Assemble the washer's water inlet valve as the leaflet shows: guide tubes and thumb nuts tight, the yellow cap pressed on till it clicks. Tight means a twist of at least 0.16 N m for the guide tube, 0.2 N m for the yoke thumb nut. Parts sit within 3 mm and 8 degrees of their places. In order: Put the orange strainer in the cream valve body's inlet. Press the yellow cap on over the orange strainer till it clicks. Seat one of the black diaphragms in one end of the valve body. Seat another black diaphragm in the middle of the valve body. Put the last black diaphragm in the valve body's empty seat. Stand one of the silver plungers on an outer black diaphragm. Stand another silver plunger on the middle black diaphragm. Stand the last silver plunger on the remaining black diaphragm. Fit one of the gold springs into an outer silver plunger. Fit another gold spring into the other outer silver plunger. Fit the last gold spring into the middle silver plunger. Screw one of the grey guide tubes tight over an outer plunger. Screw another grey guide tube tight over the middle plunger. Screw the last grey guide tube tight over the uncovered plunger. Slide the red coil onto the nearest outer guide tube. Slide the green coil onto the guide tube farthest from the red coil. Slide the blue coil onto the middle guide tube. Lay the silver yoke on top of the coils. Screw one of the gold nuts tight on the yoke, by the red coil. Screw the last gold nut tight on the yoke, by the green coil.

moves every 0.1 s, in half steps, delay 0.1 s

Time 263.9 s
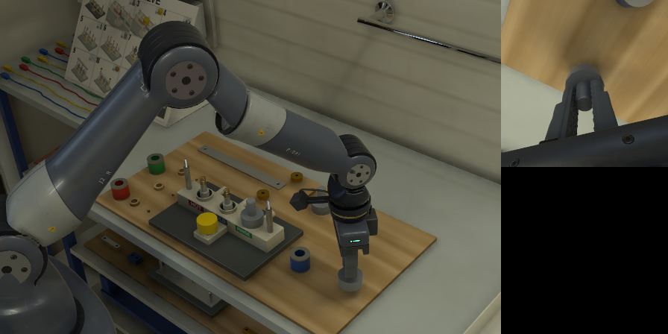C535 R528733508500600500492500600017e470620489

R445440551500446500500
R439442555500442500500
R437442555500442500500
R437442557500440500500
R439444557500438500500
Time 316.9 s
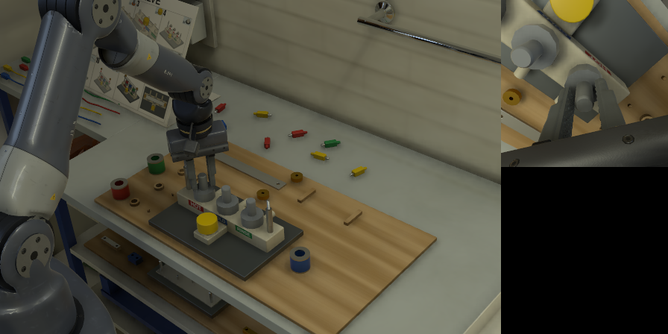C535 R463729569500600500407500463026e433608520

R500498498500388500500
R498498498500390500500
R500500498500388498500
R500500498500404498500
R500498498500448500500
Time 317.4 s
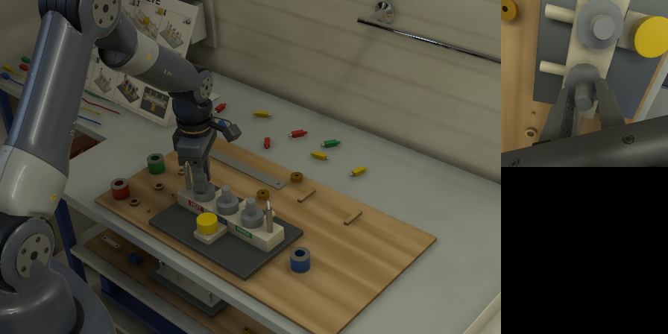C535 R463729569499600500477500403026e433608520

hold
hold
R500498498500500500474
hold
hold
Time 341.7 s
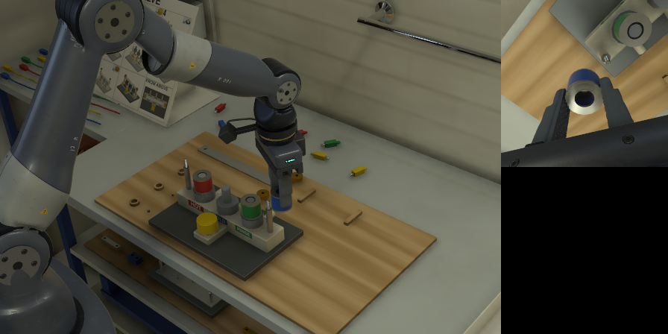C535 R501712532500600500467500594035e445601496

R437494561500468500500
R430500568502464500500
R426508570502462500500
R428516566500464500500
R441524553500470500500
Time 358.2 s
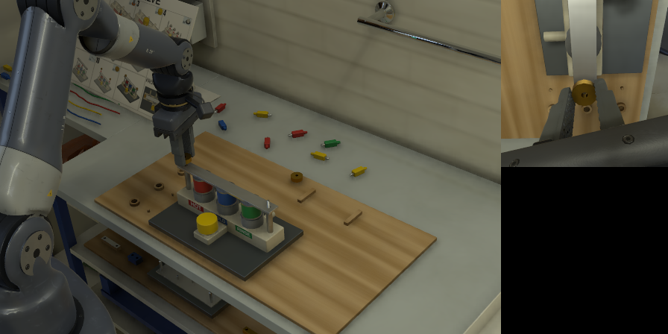C535 R454719577500600500453500412025e426605519

hold
R500500498500550500500
R500500498502600502500
R500500498502616502500
R500500498500614502500
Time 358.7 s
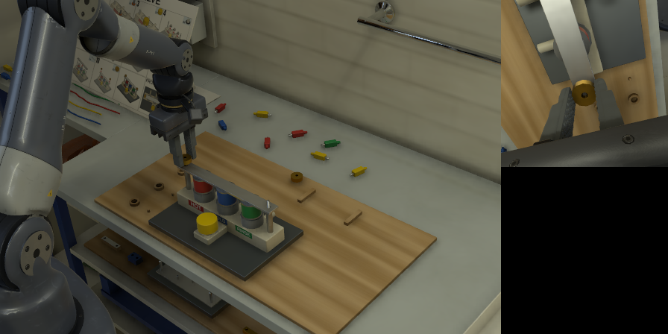C535 R454719577500600500424500435024e426605520

R500500498500616502500
R500500498500618502500
R500500498500616502500
R500500498502618502500
R500500498502618502500
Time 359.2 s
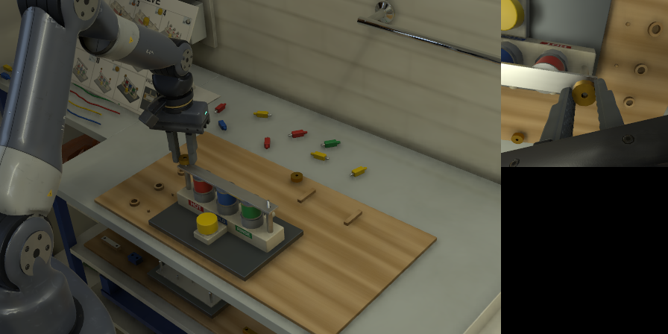C535 R454719577500600500408500539024e426605520

R500500498502618502500
R500500498502616502500
R500500498502616502500
R500500498502618502500
R500500498502616502500
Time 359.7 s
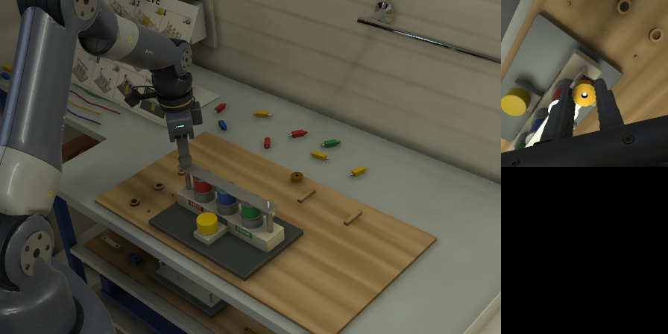C535 R454719577501600500495500600024e426605520

R500500498502616502500
R500500498502616502500
R500500498502616502500
R500500498502616502500
R500500498502618500500
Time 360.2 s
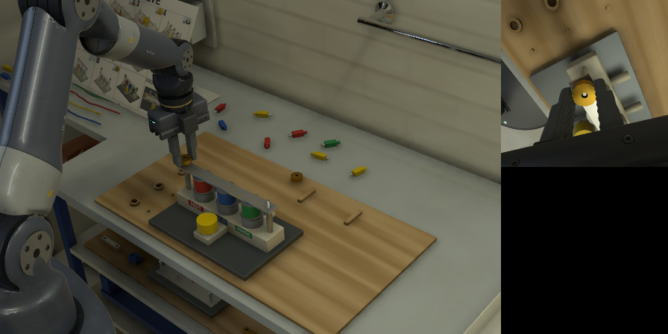C535 R454719577500600499581500559024e426605520

R500500496502610500500
R500500496500568500500
R500500496500524500500
hold
hold
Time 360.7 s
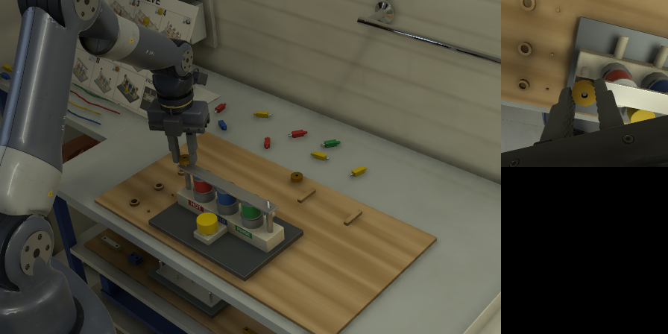C535 R454719577500600500597500477024e426605520

R500498498
hold
hold
hold
R500498498500500500510
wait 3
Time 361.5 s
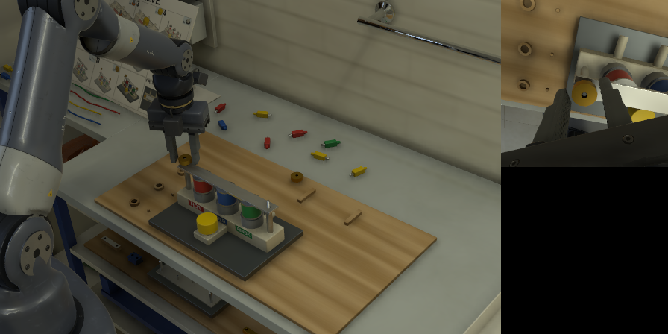C535 R454719577500600500597500477034e426605520

R500500498500482500500
R500500498500438500500
R500498498500404500500
R500498498500392498500
R500498498500390498500
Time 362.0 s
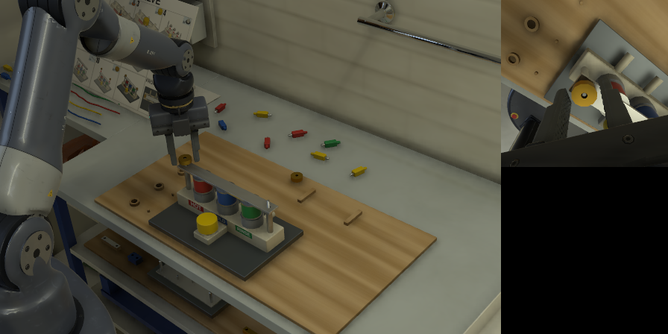C535 R454719577500600500596500528034e427605520

R500498498500390500500
R500498498500388500500
R500500498500390500500
R498500498500388498500
R500498496500390498500
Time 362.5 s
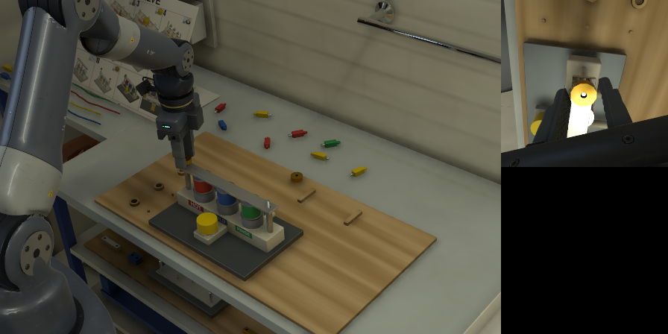C535 R454719577500600500522500597034e427605520

R500498496500390500500
R500498498500390500500
R500498498500390498500
R500498498500388498500
R500500498500390500500
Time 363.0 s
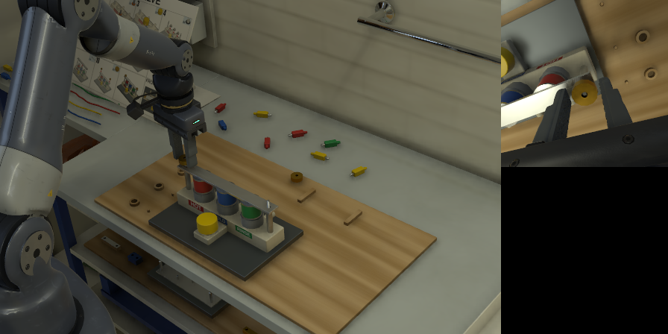C535 R454719577500600500426500568034e426605520

R500500498500390500500
R500498498500388498500
R500498498500388498500
R500498498500388498500
R500498498500390498500
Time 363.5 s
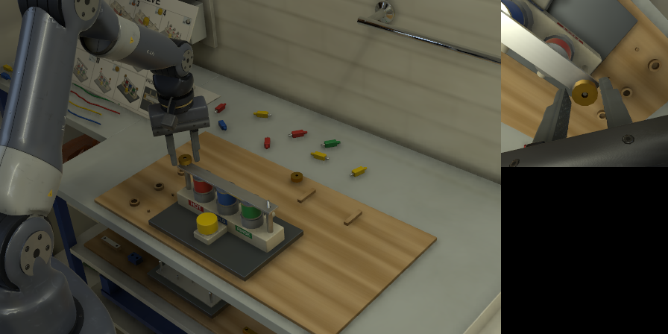C535 R454719577500600500405500468034e426605520

R498498498500390500500
R498498498500390500500
R500500498500390498500
R500498498500390498500
R500498498500388498500
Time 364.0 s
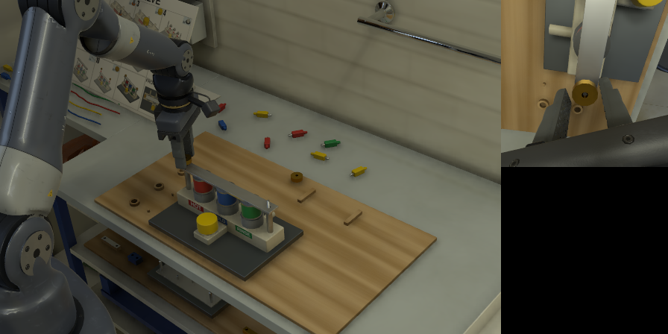C535 R454719577500600500480500402034e426605520

R500498498500388498500
R500500496500408500500
R500498496500450500500
R500498498500486500500
hold
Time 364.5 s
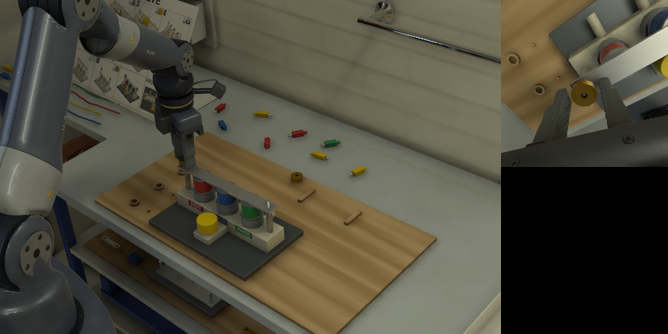C535 R454719577500600500553500415034e426605520

hold
R500498498502502500466
hold
R500498498500500500500
hold
R500498498500518500500
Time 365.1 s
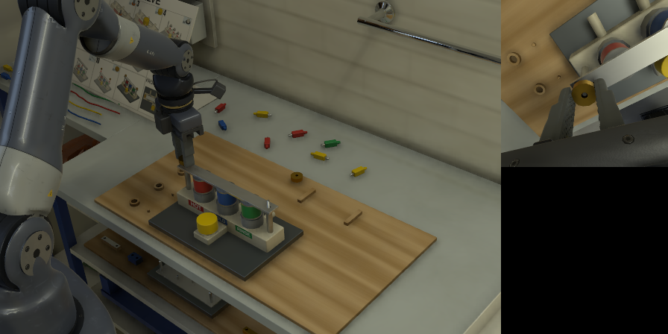C535 R454719577500600500553500415024e426605520

R500500498500560500500
R500500498500596500500
R500500498500608502500
R500500498500610502500
R500500498500612502500
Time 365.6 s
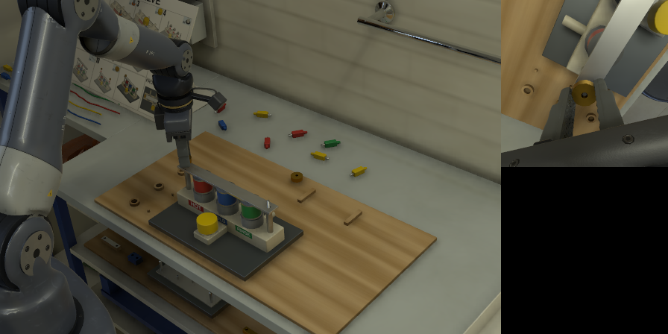C535 R454719577500600500494500400024e426605520

R500500498502612502500
R500500498502610502500
R500500498500612502500
R500500498500612502500
R500498498502610502500
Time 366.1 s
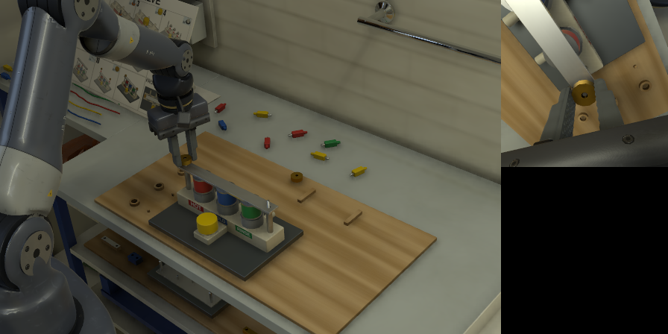C535 R454719577500600500415500448024e426605520

R500500498502610502500
R500500498502612502500
R500500498500610502500
R500500498500612502500
R500500498502612502500
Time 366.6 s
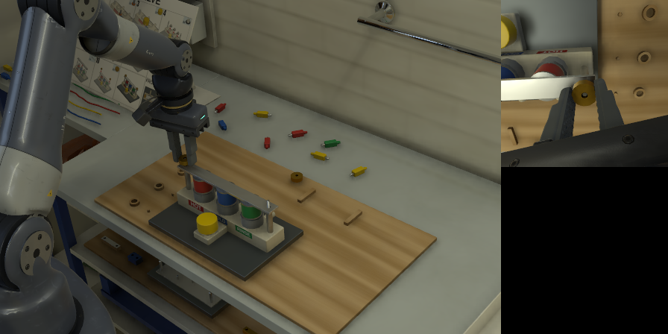C535 R454719577501600500418501557024e426605520

R500498498502610502500
R500498498502610502500
R500498498502610502500
R500500498502612502500
R500500498502612502500
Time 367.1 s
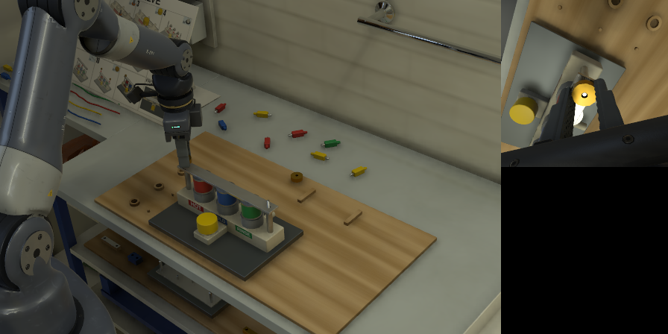C535 R454719577501600499499501600024e426605520

R500498498502612502500
R500498498502612500500
R500498498502610500500
R500498498502610500500
R500500498502610500500
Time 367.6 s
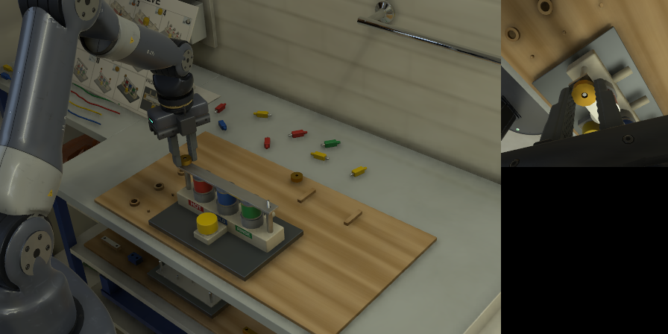C535 R454719577500600499592500540024e426605520

R500500498502594500500
R500498498502550500500
R500498498502514500500
hold
hold
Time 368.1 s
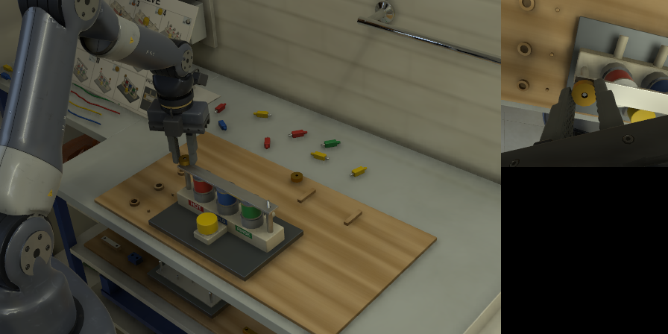C535 R454719577500600500597500477024e426605520

R500498498500500500510
hold
hold
hold
R500500498502482500500
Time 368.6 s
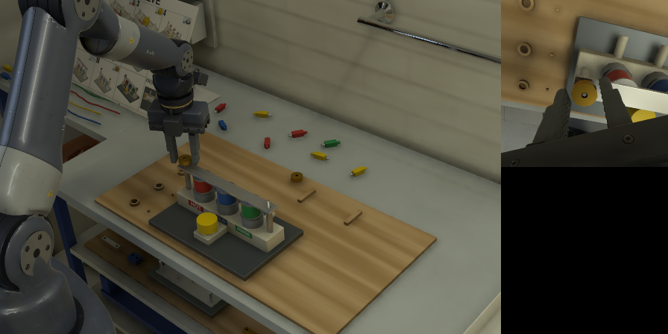C535 R454719577500600500597500476034e426605520

R500500498502440500500
R500498498500404500500
R500498498500392498500
R500498498500390498500
R500498498500388498500
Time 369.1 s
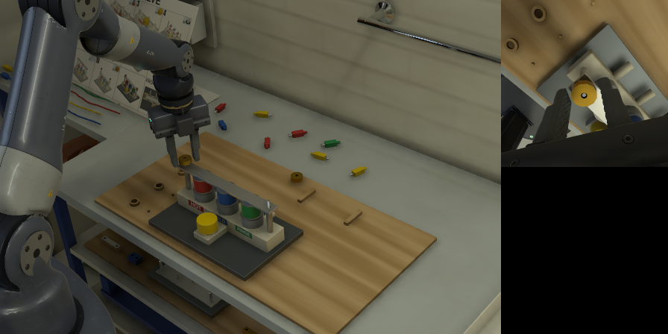C535 R454719577500600500593500537034e427605520

R500498498500390500500
R500498498500390500500
R500500498500388498500
R500500498500388498500
R498498498500390500500
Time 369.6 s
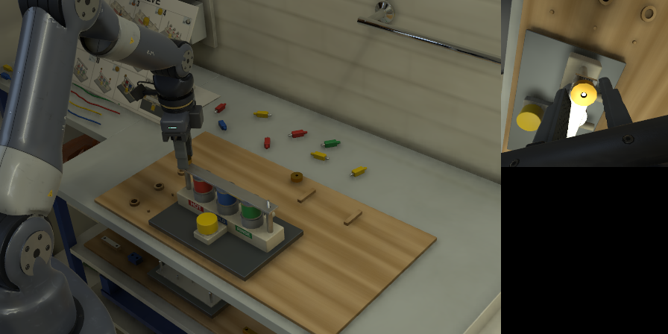C535 R454720577500600500502500600034e427605520

R500498498500388500500
R500498498500390498500
R500498496500390498500
R500498496500390498500
R500500498500388498500
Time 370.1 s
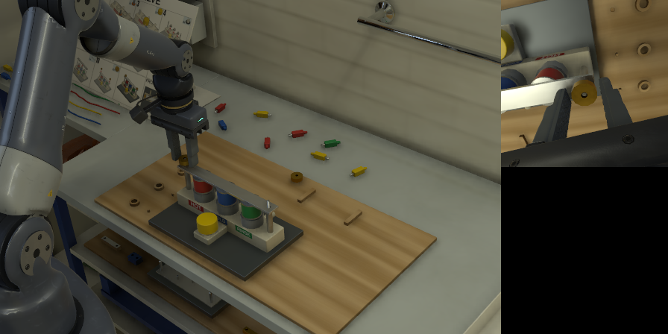C535 R454719577500600500414500551034e426605520

R500500498500390500500
R500498498500390500500
R500498498500390498500
R500498498500388498500
R500498498500388498500
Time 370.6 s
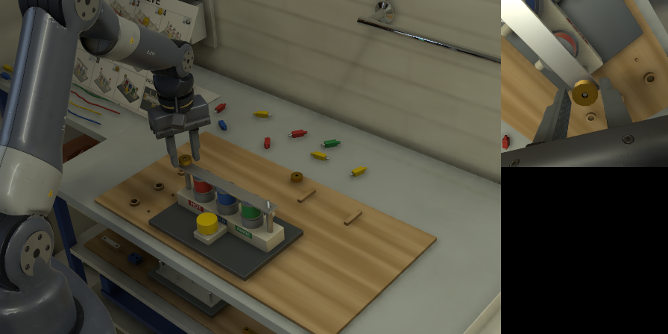C535 R454719577500600500413500450034e427605520

R500498498500388498500
R498498498500390498500
R500498498500390500500
R500498498500390500500
R500500498500390498500
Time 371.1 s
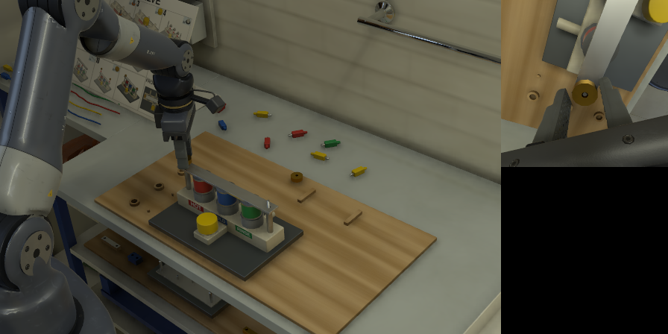C535 R454719577500600500501500400034e427605520

R500500498500406498500
R500498498500448500500
hold
hold
R500498498500502500466
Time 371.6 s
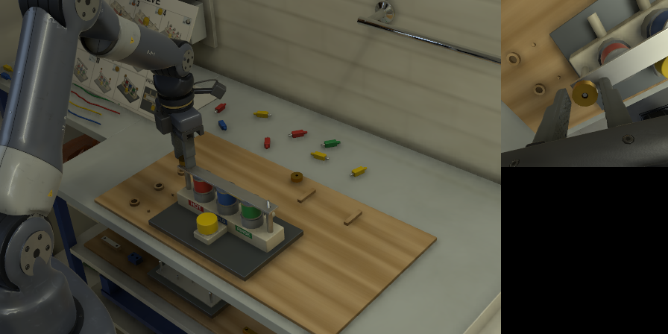C535 R454719577500600500553500415034e427605520

hold
hold
hold
R498500498502502500500
R498500498502538500500
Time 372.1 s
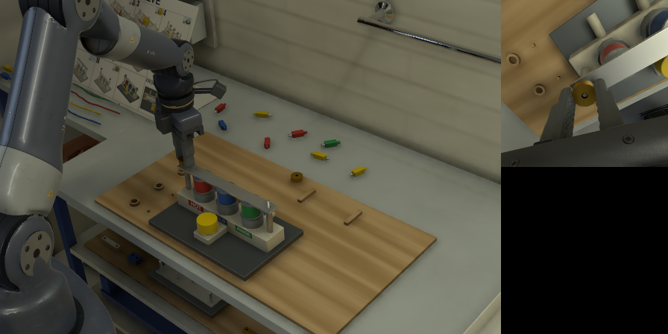C535 R455719577500600500552500415024e427605520

R498500498500582500500
R498500498500606502500
R498500498502612502500
R498500498502610502500
R498500498502610502500
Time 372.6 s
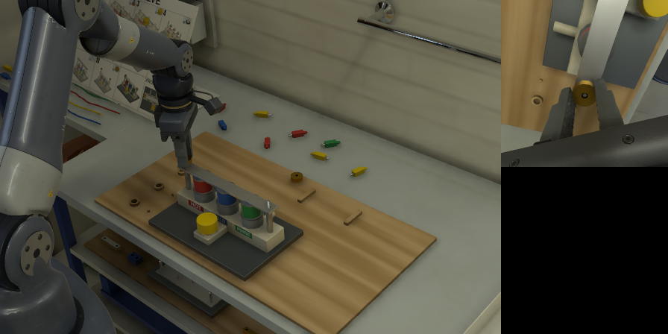C535 R455719577501600500472500404024e426605520

R498500498502612502500
R500500500502610502500
R500500500502610502500
R500500500502614502500
R500500500502614502500
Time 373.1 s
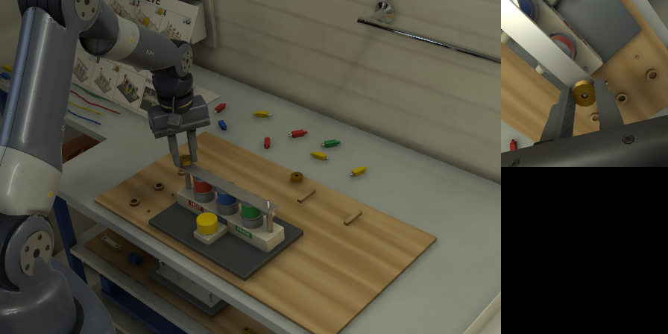C535 R454719577501600500406500466024e426605520

R500500500502612502500
R500500500502610502500
R500500500502610502500
R500500500502610502500
R500500500502612502500
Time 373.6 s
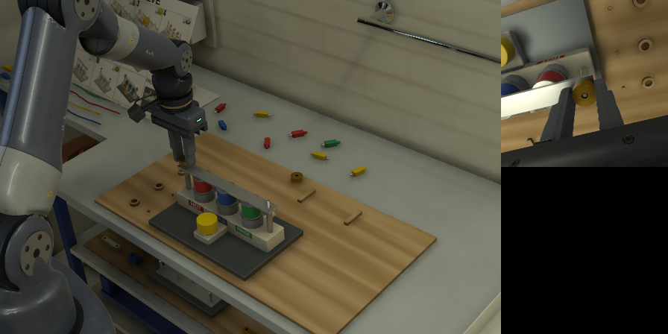C535 R454719577501600499432501574024e426605520

R502500500504610502500
R502500498504612502500
R502500498502612502500
R502500498502612500500
R502500498502612500500
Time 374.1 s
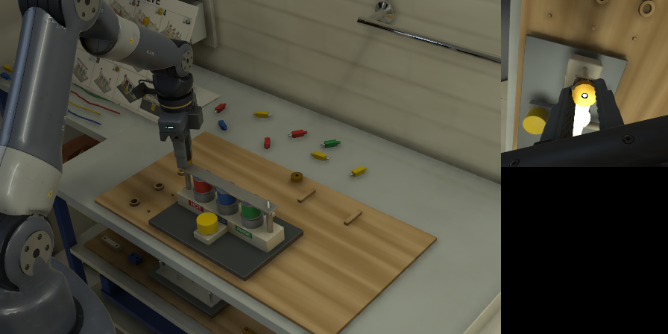C535 R454720577500600499520501598024e427605520

R502500498502612500500
R502500498502610500500
R500500498502612500500
R500500498502610502500
R500500496502606502500
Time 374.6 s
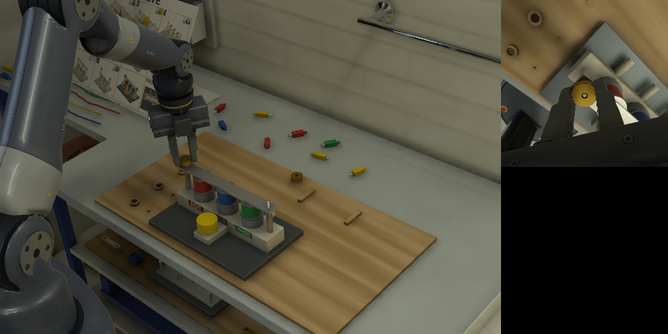C535 R454720577500600500596500529024e426605520

R500500496500574500500
R500500496500530500500
hold
hold
R500500496500500500510
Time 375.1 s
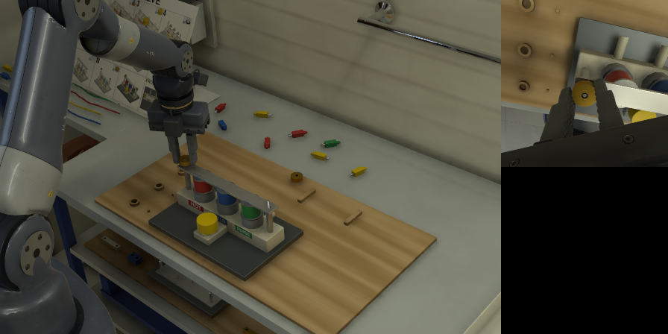C535 R454720577500600500597500476024e426605520

hold
hold
hold
R500498500500482500500
R500498500500438500500
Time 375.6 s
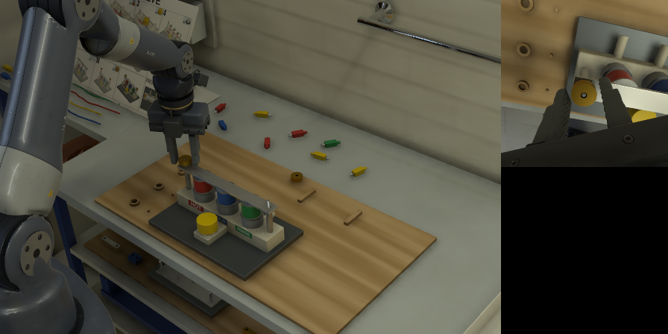C535 R454720577500600500597500478034e427605520

R500498498500404500500
R500498498500392500500
R500498498500390498500
R500498498500386498500
R498498498500388500500
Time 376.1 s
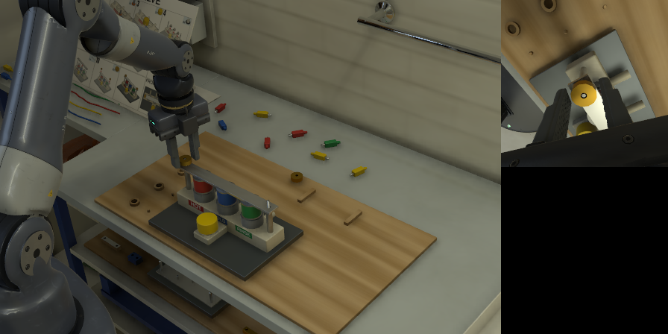C535 R454720577500600500576500565034e427605520

R500498498500392500500
R500498498500390500500
R500498498500390498500
R500500498500390498500
R500500498500388500500
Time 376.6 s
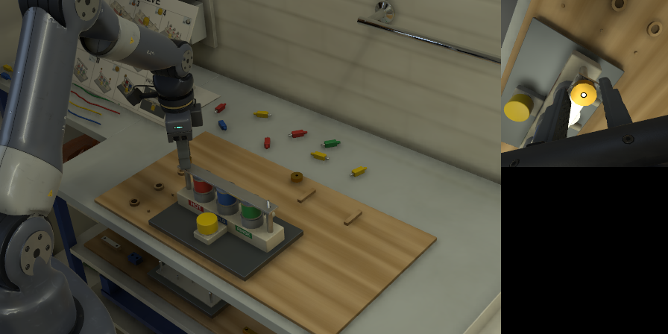C535 R454720577500600500482500598034e426605520

R500498498500390500500
R500498496500388500500
R500498496500388498500
R500498498500390498500
R498498498500390500500
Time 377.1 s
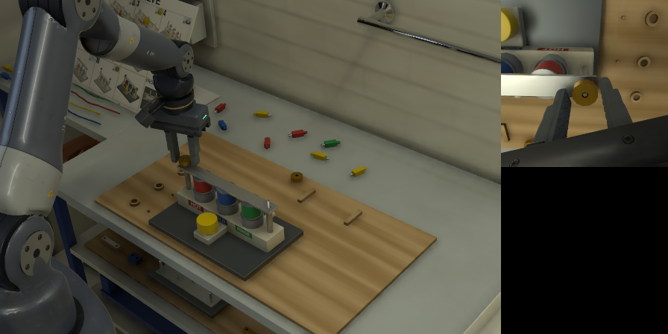C535 R455720577500600500405500532034e427605520

R500500498500390500500
R500500498500390498500
R500498498500388498500
R500498498500388498500
R500498498500390500500
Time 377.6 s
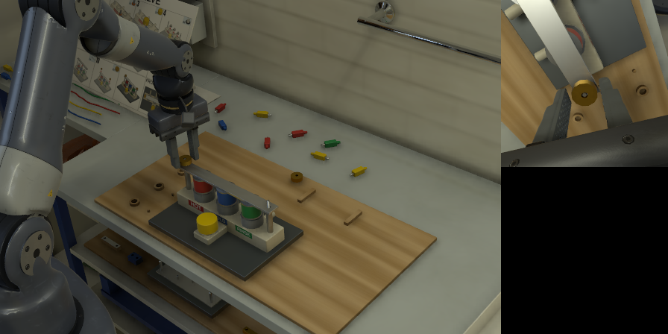C535 R454720577500600500426500433034e427605520

R500498498500390500500
R500498498500390498500
R500498498500390498500
R498498498500390500500
R500500498500408500500
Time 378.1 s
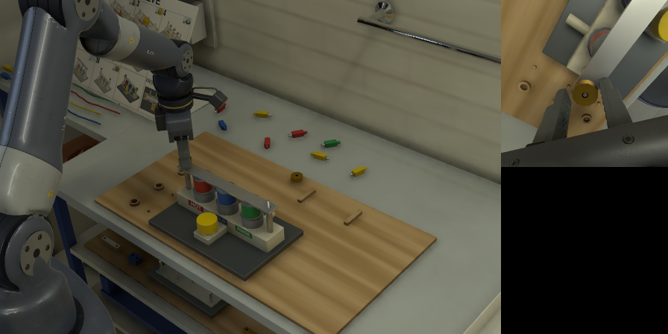C535 R454720577500600500522500402034e427605520

R500500498502450500500
hold
hold
R500498498500500500466
hold
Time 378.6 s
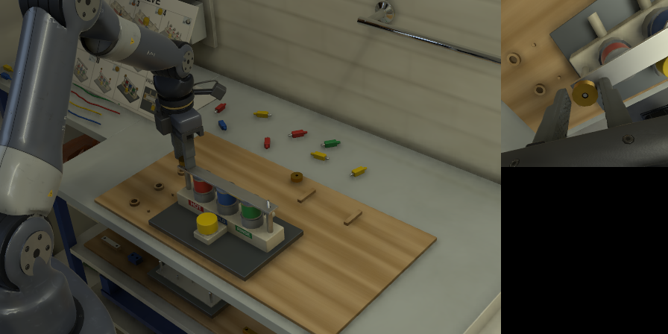C535 R454720577500600500552500415034e427605520

hold
hold
R500498498500504500500
R500498498500538500500
R500498498500582500500
